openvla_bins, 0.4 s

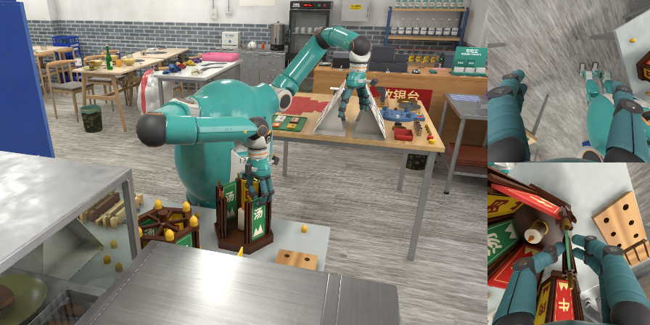R 48 119 1213, 4 94 35, 65 24 -72, 9, tips 0 -13 145, 12 12 146, -12 12 146. L 414 -198 1455, 0 92 39, -76 25 -59, 126, tips 0 75 145, 12 -74 147, -12 -74 147. Base. Camera 756, 0 -92 -39

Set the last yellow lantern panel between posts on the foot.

128 125 127 128 128 128 30 128 128 128 128 128 128 128 128 128 128 128 128 128 128 128 255 128 128 128 128 128 128 128 128 128 128 128 128
